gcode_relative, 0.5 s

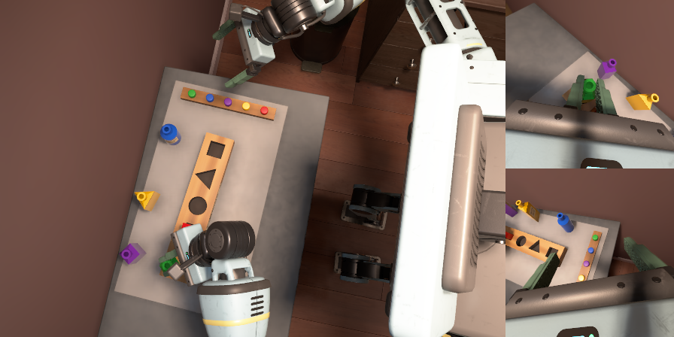R 595 -295 207, 64 30 -71, 42 -91 0, 110. L 628 177 171, 63 39 -68, 52 -85 -1, 20. Base. Camera 453 90 1076, 4 -17 -98, -98 -19 -1

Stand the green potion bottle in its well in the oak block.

T2 G91 G1 X-1.5 Y2.8 Z-24.6 A0.3 B-0.2 C7.1 S0.1
